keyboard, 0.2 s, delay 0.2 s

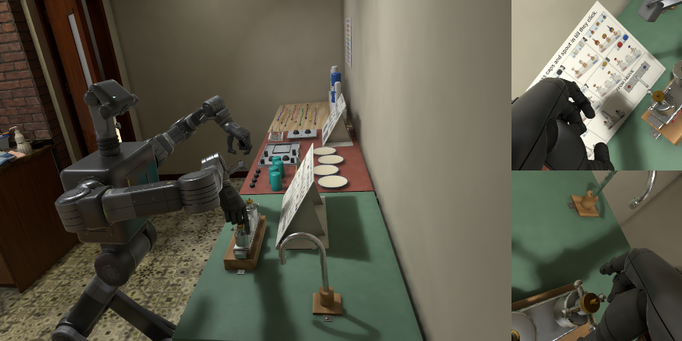R -121 602 1052, 0 100 0, 52 0 -85, 70, tips 16 -12 123, 15 104 124, 6 44 74, -10 40 66, -21 39 60. L -111 455 1344, 0 100 0, -87 0 49, 19, tips 17 -23 107, 17 -71 108, 7 -43 74, -10 -40 66, -21 -39 60. Base. Camera 747, -4 36 93, 99 11 0

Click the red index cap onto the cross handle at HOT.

R> d10 r19 s31 x19 thumb 0 8 0 index 0 -10 1 L> d1 f28 w18 q5 x1
